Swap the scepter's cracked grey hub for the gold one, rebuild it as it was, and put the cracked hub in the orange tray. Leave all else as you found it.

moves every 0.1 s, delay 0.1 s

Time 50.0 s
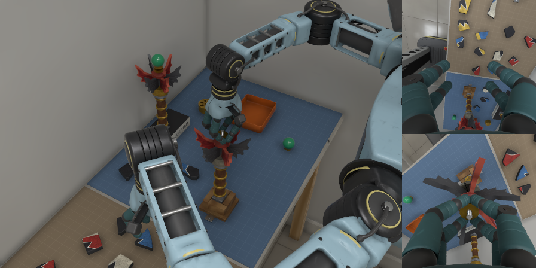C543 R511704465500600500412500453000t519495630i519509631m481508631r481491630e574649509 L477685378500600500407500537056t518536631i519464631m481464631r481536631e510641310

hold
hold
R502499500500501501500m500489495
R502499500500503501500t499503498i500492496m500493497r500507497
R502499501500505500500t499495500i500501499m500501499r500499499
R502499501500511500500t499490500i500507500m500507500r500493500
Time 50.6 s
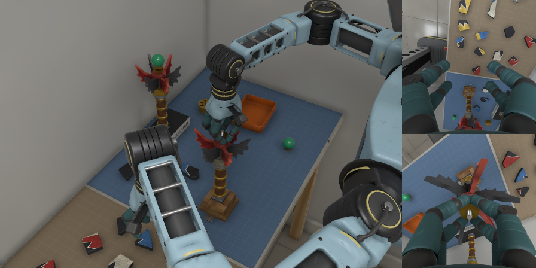C543 R511704465500600500413500451000t519495630i519508631m481509631r481491630e574649509 L477685378500600500407500537056t518536631i519464631m481464631r481536631e510641310

R502499501500530500500t500490500i500508500m500508500r500492500
R502499500500552500500t500491501i500508501m500508501r500493501e499498500
R501499500500569500500t500496501m500504501r500496501
R501499500500578500500t500499500i500501500m500501500r500499500
R501499500500581500500t500501500
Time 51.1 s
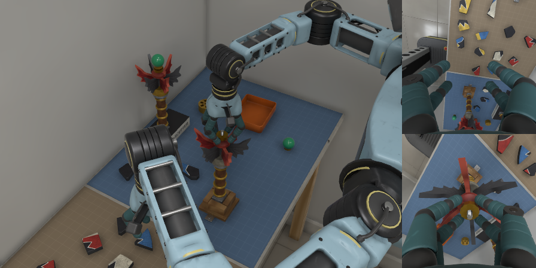C543 R511704465500600500400500495019t519482631i519517631m481517631r481483631e574649509 L477685378500600500407500537056t518536631i519464631m481464631r481536631e510641310

R502500500500582500500
R502500500500582501500
R502500501500583501500
R502499501500583501500e500498501
R502499501500583500500
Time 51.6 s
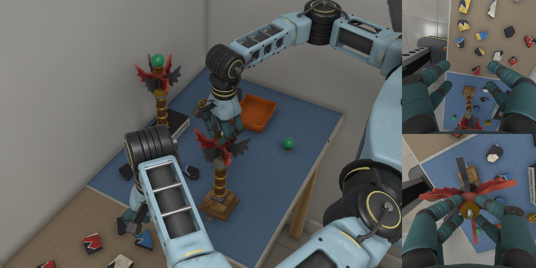C543 R511704465500600500450500587018t519483631i519517631m481517631r481483631e574649509 L477685378500600500407500537056t518536631i519464631m481464631r481536631e510641310

R502499500500582500500
R502500500500582500500
R501500500500582500500
R501500500500583500500
R501499501500583500500
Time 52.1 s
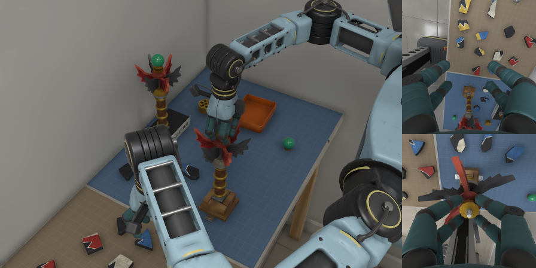C543 R511704465500600500556500583018t519483631i519517631m481517631r481483631e574649509 L477685378500600500407500537056t518536631i519464631m481464631r481536631e510641310

R502499501500583500500e500497500 Le499500502
R502499501500582500500
R502499500500582500500
R502500500500582500500
R501500500500583500500
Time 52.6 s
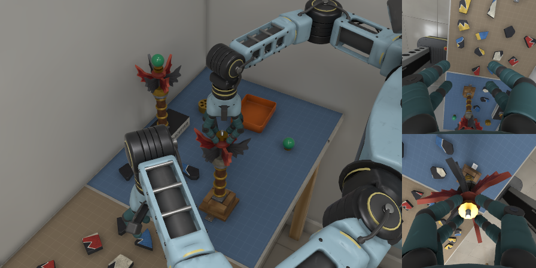C543 R511704465500600500599500486018t519483631i519517631m481517631r481483631e574648509 L477685378500600500407500537056t518536631i519464631m481464631r481536631e510641310

R501500500500583500500
R501499500500583500500
R501499501500582500500
R502499501500582500500
R502500501500582500500
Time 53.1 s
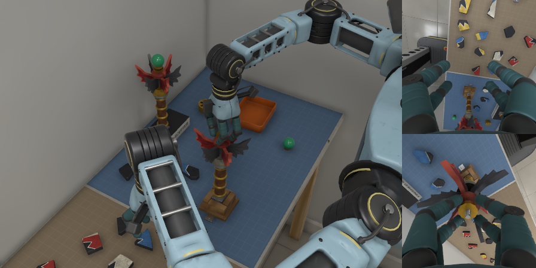C543 R511704465500600500530500405018t519483631i519517631m481517631r481483631e574648509 L477685378500600500407500537056t518536631i519464631m481464631r481536631e510641310

R502500500500579500500
R502500500500558500500e499498499
R501499500500534500500
hold
hold
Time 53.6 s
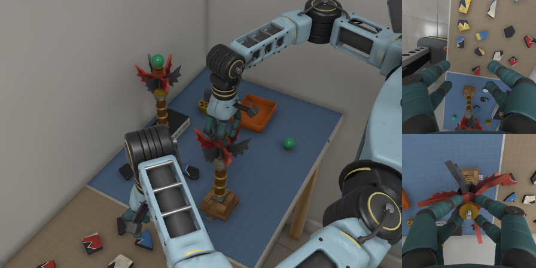C543 R511704465500600500443500418018t519483631i519517631m481517631r481483631e574648509 L477685378500600500407500537056t518536631i519464631m481464631r481536631e510641310

hold
hold
R502500501500499500500t500505500i500495500m500496500r500504500
R502500501500498500500
R502500500500497500500t500505500i500495500m500496500
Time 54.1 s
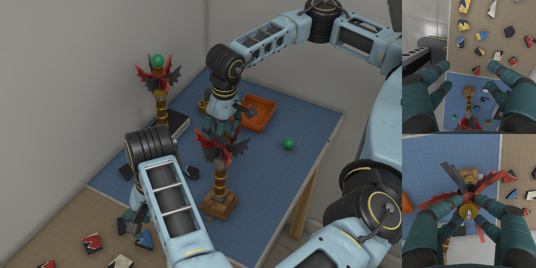C543 R511704465500600500440500420013t519486631i519515631m481515631r481485631e574647509 L477685378500600500407500537056t518536631i519464631m481464631r481536631e510641310

R502499500500497500500t500505500i500495500m500496500r500504500
R502499500500497500500t500505500i500495500m500496500r500504500
R502499500500496500500t500505500i500495500m500495500r500504500
R501499500500495501500t500500499i500495500m500501500r500505500
R501500500500489501500i500494500r500505500
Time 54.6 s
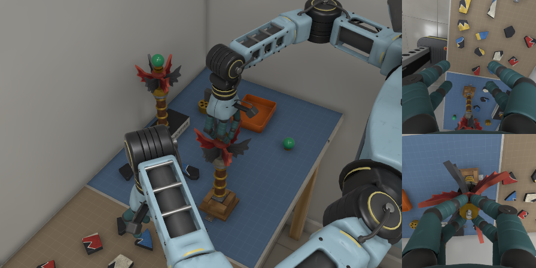C543 R511704465500600500443501418002t519491632i519509632m481512632r481488631e574647509 L477685378500600500407500537056t518536631i519464631m481464631r481536631e510641310

R501500501499470500500t500504498i500495498m500494498r500505498
R502500501499448500500t500508498i500491495m500489496r500509496
R502500501500431500500t500511496i500487492m500485494r500513493
R502499500500423500500i500487493
R502499500500420500500
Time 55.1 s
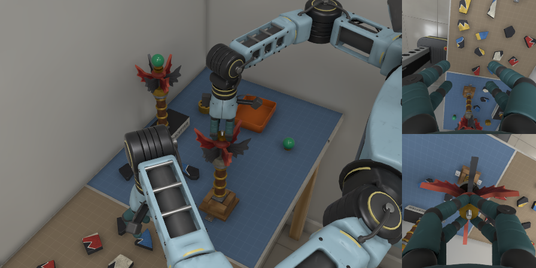C543 R511704465500600500495500400000t519494630i519508631m481509630r481490631e574648509 L477685378500600500407500537056t518536631i519464631m481464631r481536631e510641310

R502499500500418500500
R502499500500418500500
R501499500500418500500
R501499500500418500500
R501499500500418501500
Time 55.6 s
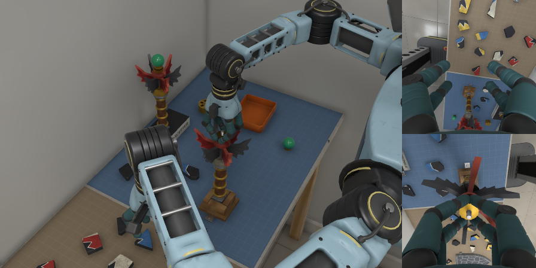C543 R511704465500600500587500450000t519494630i519508631m481509630r481491630e574648509 L477685378500600500407500537056t518536631i519464631m481464631r481536631e510641310

R502499500500418501500
R502499500500418501500
R502499501500418500500
R502499501500418500500
R502499500500418500500
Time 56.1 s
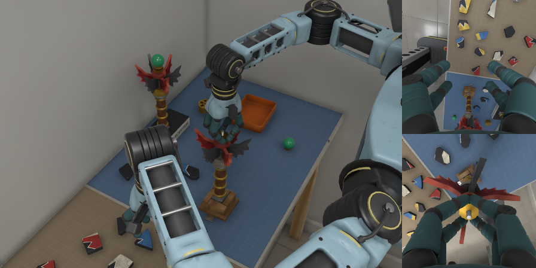C543 R511704465500600500583500556000t519494630i519508631m481508630r481491630e574649509 L477685378500600500407500537056t518536631i519464631m481464631r481536631e510641310

R502499500500418500500
R501499500500418500500
R501499500500418500500
R501499500499418500500
R502499500499418500500
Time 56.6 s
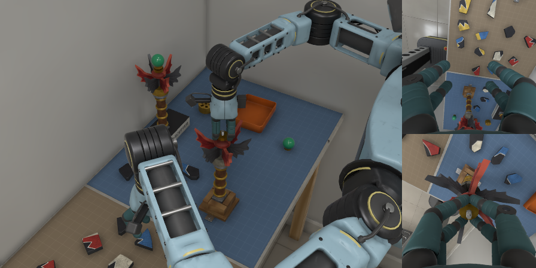C543 R511704465500600500477500597000t519494630i519508631m481508630r481491630e574649509 L477685378500600500407500537056t518536631i519464631m481464631r481536631e510641310

R502499501500418500500e500497500 Le499501501
R502499501500418500500
R502499501500418500500
R502499500500418500500
R502499500500418500500
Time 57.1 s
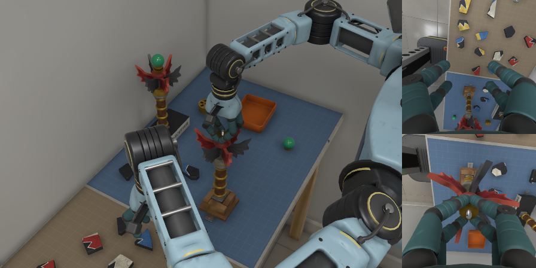C543 R511704465500600500406500533000t519494630i519508631m481508630r481491630e574649509 L477685378500600500407500537056t518536631i519464631m481464631r481536631e510641310

R502499500500422500500
R502499501500442500500
R501499501500466500500
hold
R501499500
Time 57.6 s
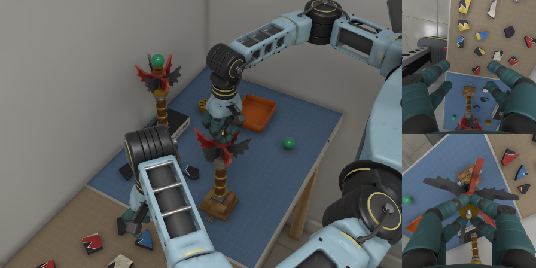C543 R511704465500600500412500453000t519494630i519508631m481508630r481491630e574649509 L477685378500600500407500537056t518536631i519464631m481464631r481536631e510641310

hold
hold
R502499500500501500500t499507497i500488494r500511495
R502499500500502500500t499503498i500493496m500494497r500507497
R502499500500505500500t499495500i500502499m500502499r500499499
R502499500500510500500t499490501i500508500m500507501r500494501
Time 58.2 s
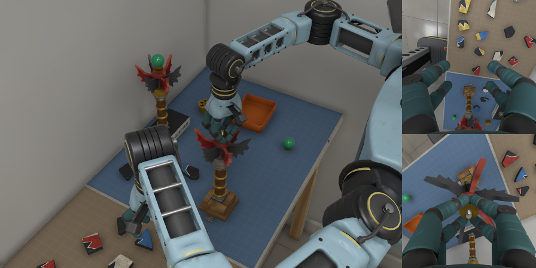C543 R511704465500600500412500452000t519494630i519508631m481509630r481491630e574649509 L477685378500600500407500537056t518536631i519464631m481464631r481536631e510641310

R502499500500530500500t500490501i500509501m500508501r500493501
R502499501500552500500t500491501i500508501m500507501r500493501
R501499501500570500500t500497500r500496500
R501499501500578500500i500501500m500501500r500499500
R501499500500581500500t500501500
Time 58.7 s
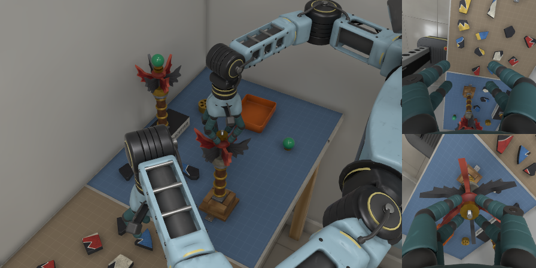C543 R511704465500600500400500496019t519482631i519517631m481517631r481483631e574649509 L477685378500600500407500537056t518536631i519464631m481464631r481536631e510641310

R502500500500582500500t500501500e500498501
R502500500500582500500 Le499503500
R502500500500582500500
R502500500500582500500
R501499501501582500500
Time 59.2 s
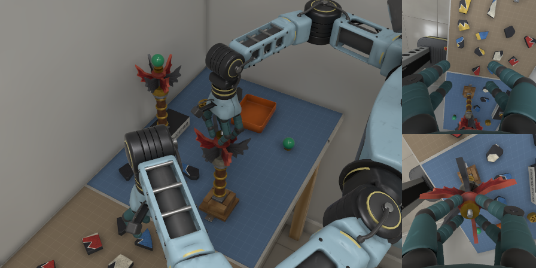C543 R511704465501600500451501587018t519483631i519517631m481517631r481483631e574649509 L477685378500600500407500537056t518536631i519464631m481464631r481536631e510641310

R501499501501583500500
R501499501501583500500e500498500
R502499500500583501500
R502500500500582501500
R502500500500582500500
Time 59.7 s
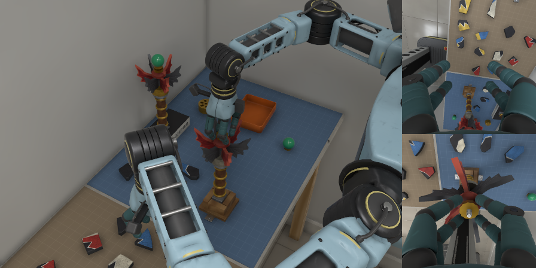C543 R511704465500600500566500575018t519483631i519517631m481517631r481483631e574648509 L477685378500600500407500537056t518536631i519464631m481464631r481536631e510641310

R502500500500582500500
R501499500500582500500e499497499 Le499501501
R501499500500582500500
R502499501500582500500
R502500501500583500500
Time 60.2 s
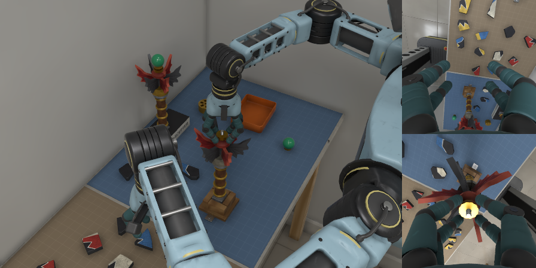C543 R511704465500600500599500486018t519483631i519517631m481517631r481483631e574648509 L477685378500600500407500537056t518536631i519464631m481464631r481536631e510641310

R502500501500583500500
R501500501500583500500
R501499500500582500500
R501499500500582500500
R502499500500582500500e498497498
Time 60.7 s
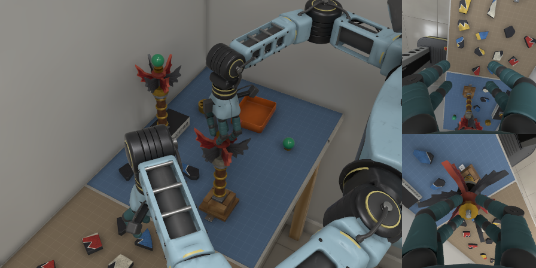C543 R511704465500600500530500405018t519483631i519517631m481517631r481483631e574648509 L477685378500600500407500537056t518536631i519464631m481464631r481536631e510642310

R502500500500578500500
R502500501500558500500
hold
hold
hold
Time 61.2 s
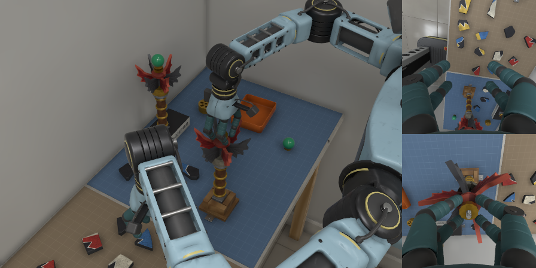C543 R511704465500600501443501418018t519483631i519517631m481517631r481483631e574647509 L477685378500600500407500537056t518536631i519464631m481464631r481536631e510642310

hold
hold
Rt500505500i500494500m500495500r500505500
R502499500500498500500
Rt500505500m500495500r500506500
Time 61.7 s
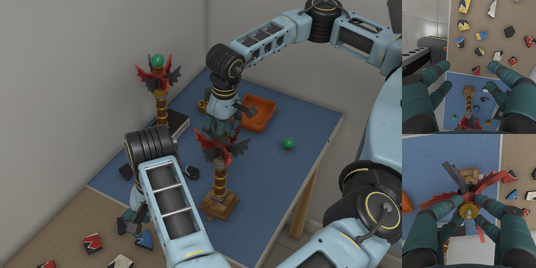C543 R511704465500600500440500420013t519486631i519515631m481515631r481485631e574647509 L477685378500600500407500537056t518536631i519464631m481464631r481536631e510642310

R501499500500497500500t500501499i500498499m500498499r500502499
R501499500500497501500t500504498i500493497m500493497r500507497
R501499500500496501500t500506498i500490496m500490496r500510496
R502499500500495500500i500492497m500492497r500508497
R502499500500489500500i500492497m500493498r500508497
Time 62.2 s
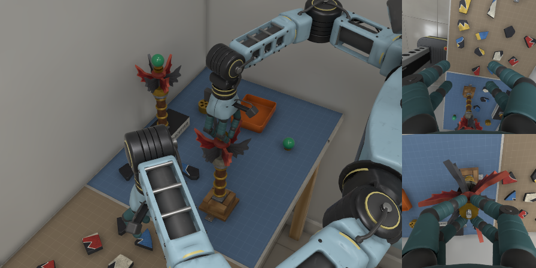C543 R511704465500600500444500417003t519491630i519509630m481509630r481491630e574647509 L477685378500600500407500537056t518536631i519464631m481464631r481536631e510642310

R502499500500470500500
R502499500499448500500
R502499501499431500500t500504498i500492497m500493497r500508497
R502499501500423500500
R501499501500420500500t500505498i500490496m500491496r500510496
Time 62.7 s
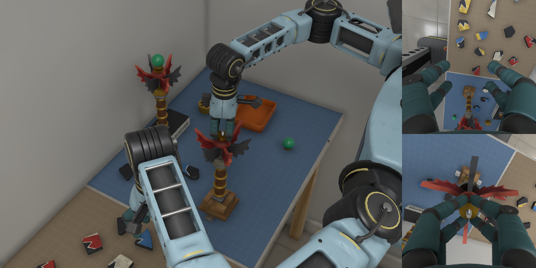C543 R511704465500600500495500400002t519491630i519509630m481508630r481491630e574648509 L477685378500600500407500537056t518536631i519464631m481464631r481536631e510642310

R501499500500419500500t499506498i500489495r500511495
R501499500500418500500m500491496
R502499500500418501500
R502499500500418501500
R502499500500418501500
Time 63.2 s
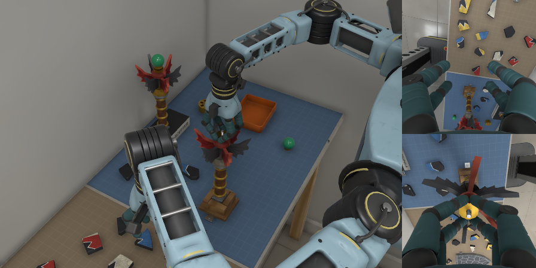C543 R511704465500600500587500450000t519492630i519508630m481508630r481491630e574648509 L477685378500600500407500537056t518536631i519464631m481464631r481536631e510642310

R502499500500418500500
R502499500500418500500e499498499
R501499500500418500500
R501499501500418500500
R502499501500418500500
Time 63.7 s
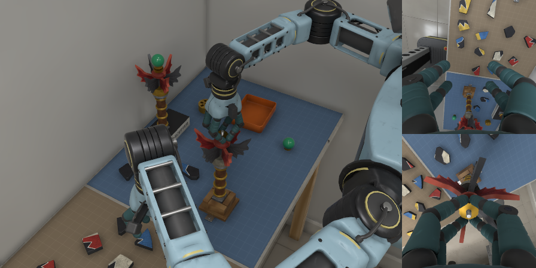C543 R511704465500600500583500556000t519492630i519508630m481508630r481491630e574648509 L477685378500600500407500537056t518536631i519464631m481464631r481536631e510642310

R502499501500418500500
R502499500500418500500
R502499500499418500500
R502499500499418500500
R501499500499418500500
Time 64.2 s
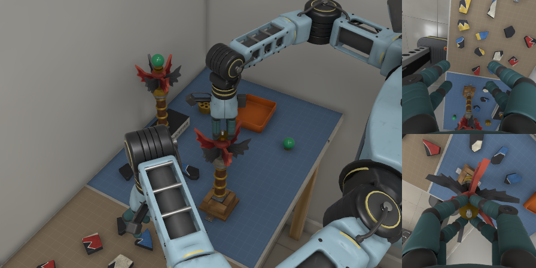C543 R511703465500600500487500599000t519492630i519508630m481508630r481492630e574648509 L477685378500600500407500537056t518536631i519464631m481464631r481536631e510642310

R501499500500419500500
R501499500500419500500
R502499500500418500500
R502499501500418500500
R502499501500418500500
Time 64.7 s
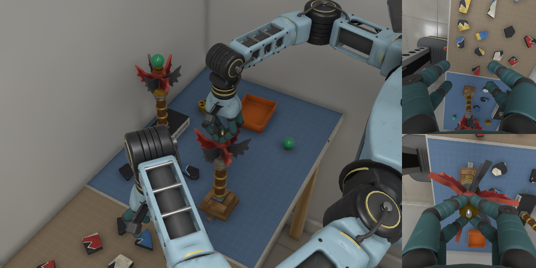C543 R511703465500600500406500533000t519492630i519508630m481508630r481492630e574649509 L477685378500600500407500537056t518536631i519464631m481464631r481536631e510642310

R502499501500422500500
R501497500500443500500
R501494500500467500500
hold
hold
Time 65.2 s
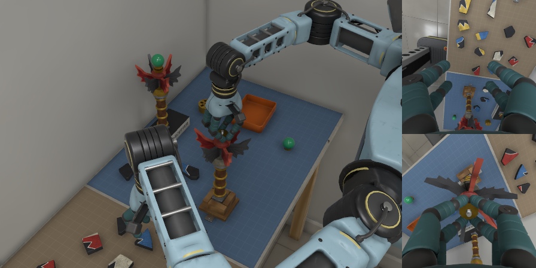C543 R511702465500600500411500454000t519492630i519508630m481508630r481492630e574649509 L477685378500600500407500537056t518536631i519464631m481464631r481536631e510642310

hold
hold
hold
R502484501
R506470502500501500500
R527468513500509500500e520485516
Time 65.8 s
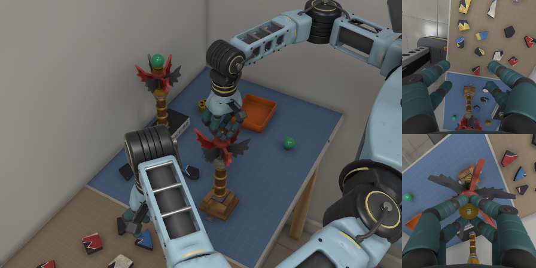C543 R511700465500600500412500452000t519492630i519508630m481508630r481492630e574648509 L477685378500600500407500537056t518536631i519464631m481464631r481536631e510642310

R551476525500518500500e542487531
R572487535499526500500
R581496539499531500500
R579515538499533500500
R572536534500535499500
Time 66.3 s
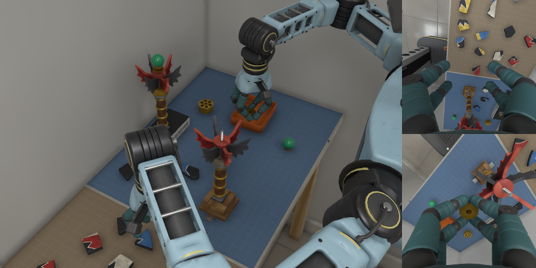C543 R532693475499600500403499478000t519492630i519508630m481508630r481492630e590644520 L477685378500600500407500537056t518536631i519464631m481464631r481536631e510642310

R559558527500535498500
R547573521500534498500
R535582515500533499500
R526587510500532499500
R518590506500531500500e509528498
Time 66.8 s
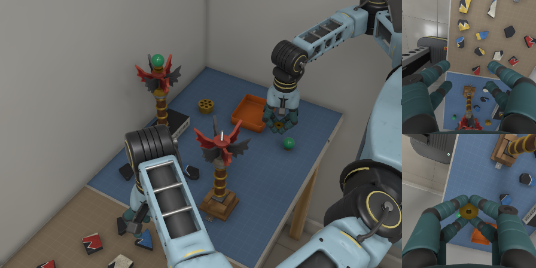C543 R552717485500600500403500524000t519492630i519508630m481508630r481492630e615653526 L477685378500600500407500537056t518536631i519464631m481464631r481536631e510642310

R511591503500531500500
R506592500500531501500
R503592499500529501500
R502586499500523501500
R502576499501515501500
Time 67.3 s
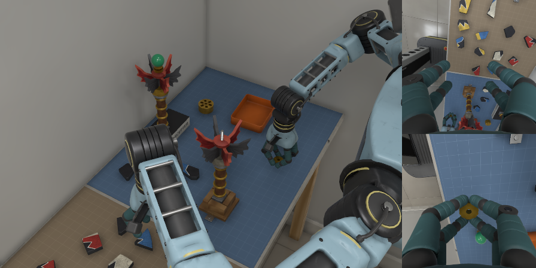C543 R555757486501600500422501563000t519492630i519508630m481508630r481492630e613669523 L477685378500600500407500537056t518536631i519464631m481464631r481536631e510642310

R502558499
R501541500
R500523500500501501500
hold
hold
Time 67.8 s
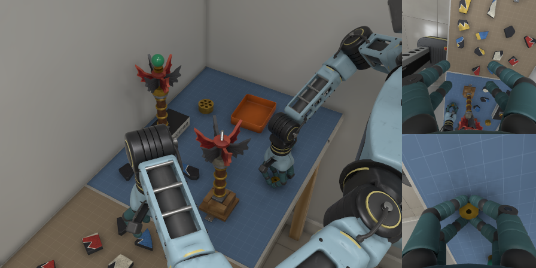C543 R555773486500600500427500568000t519492630i519508630m481508630r481492630e609676520 L477685378500600500407500537056t518536631i519464631m481464631r481536631e510642310

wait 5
R500499499
hold
hold
hold
R501500500
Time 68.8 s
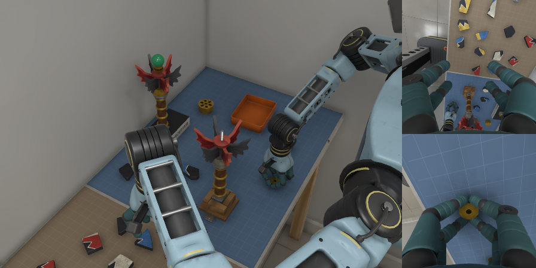C543 R555773486500600500427500568000t519492630i519508630m481508630r481492630e609676520 L477685378500600500407500537056t518536631i519464631m481464631r481536631e510642310

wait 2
Rt500504498i500492496m500493496r500508496
Rt500497500i500500499m500500499r500500499
Rt500491501i500508501m500509501r500492501
Rt500489501i500511501m500512501r500489501
Rt499490501i500512501m500512502r500489501
Ri500507501m500507501r500493501
